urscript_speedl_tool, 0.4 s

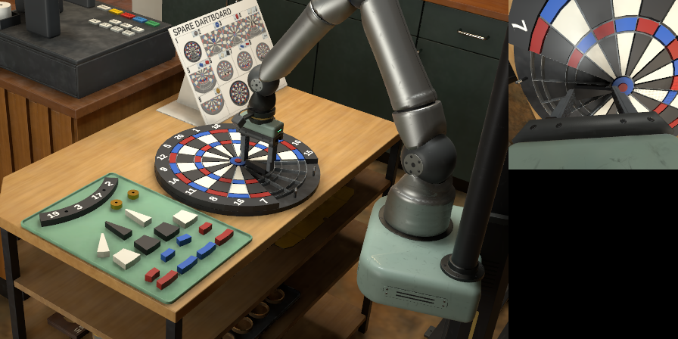R 76 977 1727, 0 100 0, -82 0 57, 68. Base. Camera 1029, 3 50 86, 100 -7 0

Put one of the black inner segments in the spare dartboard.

speedl(in_tool([0.000, -0.001, 0.018, 0.00, 0.00, 0.00]), a=5)
rq_move(121)
set_base([0.000, 0.000, 0.000])
